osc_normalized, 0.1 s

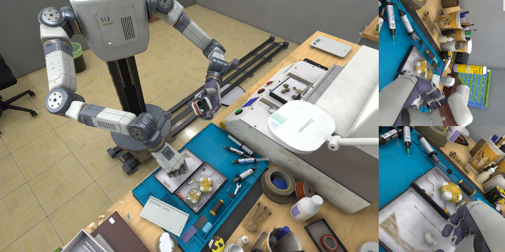R 707 -28 27, 0 -1 -100, 88 47 -1, 10, tips 17 29 106, 17 65 108, 6 44 74, -10 40 66, -21 39 60. L 629 112 220, 30 -93 22, -75 -9 65, 41, tips 16 -18 124, 24 -74 125, 6 -74 125, -10 -43 56, -22 -42 51. Camera 1043 -157 731, -55 31 -78, 47 88 1

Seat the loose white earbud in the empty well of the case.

[0.004, 0.003, -0.005, 0.000, 0.000, 0.000, 0.79, 0.000, 0.000, 0.000, 0.000, 0.000, 0.000, 0.000, 0.000, 0.000, 0.000, 0.000, 0.000, 0.000, 0.000, 0.000, 0.000, 0.000, 0.000, 0.000, 0.000, 0.000, 0.45, 0.000, 0.000, 0.000, 0.000, 0.000, 0.000, 0.000, 0.000, 0.000, 0.000, 0.000, 0.000, 0.000, 0.000, 0.000]
